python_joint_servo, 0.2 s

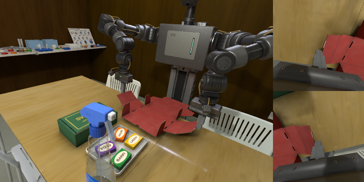R joints 101 26 -117 109 -66 2 -3, 489 -195 77, 0 0 -100, -10 -99 0, 0. L joints 100 34 -118 98 -67 6 -33, 535 281 75, 0 0 -100, -10 -100 0, 0. Torso joints 666. Base. Camera 1119 316 457, -76 -50 -42, -57 82 7
right.servo_j([1.763, 0.447, -2.036, 1.902, -1.158, 0.044, -0.046])
right.gripper.move(0.000)
left.servo_j([1.753, 0.598, -2.051, 1.714, -1.177, 0.097, -0.569])
left.gripper.move(0.000)
torso.move(0.666)
base.move(0.000, 0.000, 0.000)

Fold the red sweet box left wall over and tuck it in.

right.servo_j([1.827, 0.458, -1.974, 1.922, -1.207, 0.135, 0.119])
left.servo_j([1.816, 0.607, -2.001, 1.698, -1.234, 0.158, -0.443])
left.gripper.move(0.001)
